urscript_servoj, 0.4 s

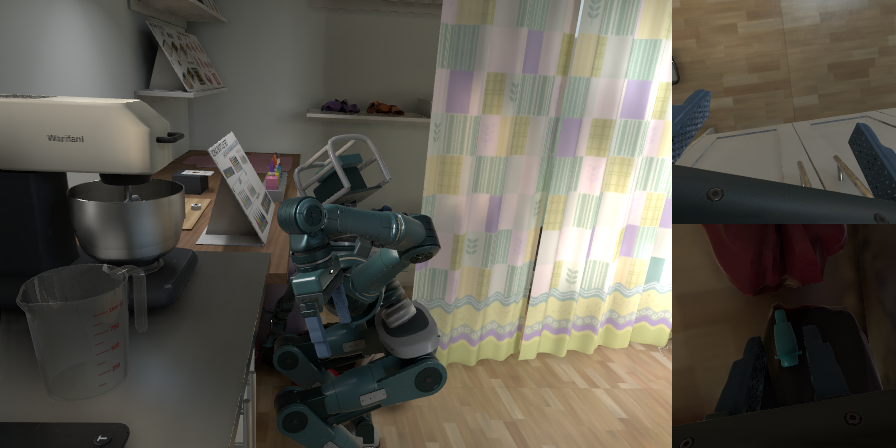R joints 7 58 -70 42 -32 5 -71, 244 -629 157, 32 -20 -93, -4 -98 20, 31. L joints 27 141 -28 81 -64 115 -59, 143 607 902, -29 13 -95, 42 91 0, 110. Torso joints 17. Base. Camera 258 1333 1321, -14 -94 -30, -99 13 5
servoj([0.1262, 1.0103, -1.2246, 0.7416, -0.5588, 0.0923, -1.2388]) # right
rq_move(184) # right
servoj([0.4787, 2.4582, -0.4800, 1.4081, -1.1088, 2.0158, -1.0230]) # left
rq_move(0) # left
set_torso([0.017])
set_base([0.000, 0.000, 0.0000])

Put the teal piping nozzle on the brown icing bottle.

servoj([0.1291, 0.9353, -1.1542, 0.6163, -0.5720, 0.1526, -1.2991]) # right
set_base([0.000, 0.000, -0.0001])
